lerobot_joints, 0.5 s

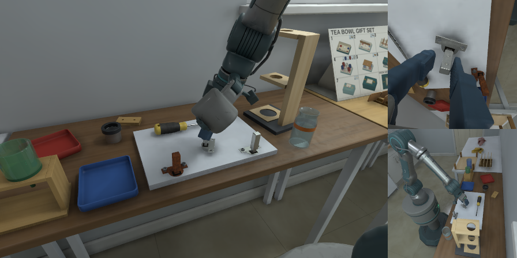R joints 16 16 127 32 34 -95, 472 -52 72, 20 25 -95, -78 62 0, 32. Torso joints 55. Base. Camera 88 210 378, 73 -43 -53, -50 -86 1
{"j1.pos": 16.3, "j2.pos": 15.5, "j3.pos": 127.1, "j4.pos": 32.4, "j5.pos": 34.2, "j6.pos": -94.5, "grip.pos": 36, "t1.pos": 55.0, "forward.pos": 0.0, "left.pos": 0.0, "turn_left.pos": 0.0}

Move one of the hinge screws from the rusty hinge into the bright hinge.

{"j1.pos": 12.0, "j2.pos": 12.6, "j3.pos": 120.1, "j4.pos": 21.1, "j5.pos": 49.3, "j6.pos": -63.4, "grip.pos": 47, "t1.pos": 55.0, "forward.pos": 0.1, "left.pos": -0.1, "turn_left.pos": 0.0}
